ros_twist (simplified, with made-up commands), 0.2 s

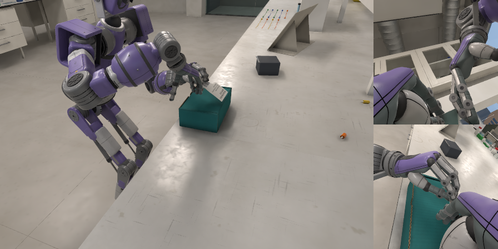R 501 -196 1047, -9 -5 -100, 42 90 -8, 96, tips 16 -12 123, 21 104 125, 4 105 126, -12 107 121. L 538 -100 1061, 86 -47 -21, -19 10 -98, 0, tips 15 -42 124, 22 -53 125, 5 -52 125, -12 -47 120. Base. Camera 831 -994 1479, -31 77 -55, 93 36 -2

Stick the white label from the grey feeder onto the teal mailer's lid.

right_twist: {linear: {x: 0.095, y: 0.030, z: 0.008}, angular: {x: 0.01, y: 0.06, z: 0.06}}
right_gripper: {position: 0.096}
right_thumb: {thumb_x: 0.000, thumb_y: 0.000, thumb_z: 0.000}
right_index: {index_x: 0.000, index_y: 0.000, index_z: 0.000}
right_middle: {middle_x: 0.000, middle_y: 0.000, middle_z: 0.000}
right_ring: {ring_x: 0.000, ring_y: 0.000, ring_z: 0.000}
left_twist: {linear: {x: -0.062, y: -0.010, z: -0.064}, angular: {x: 0.00, y: -0.01, z: -0.01}}
left_gripper: {position: 0.000}
left_thumb: {thumb_x: 0.000, thumb_y: 0.000, thumb_z: 0.000}
left_index: {index_x: 0.000, index_y: 0.000, index_z: 0.000}
left_middle: {middle_x: 0.000, middle_y: 0.000, middle_z: 0.000}
left_ring: {ring_x: 0.000, ring_y: 0.000, ring_z: 0.000}
cmd_vel: {linear: {x: 0.000, y: 0.000}, angular: {z: 0.00}}
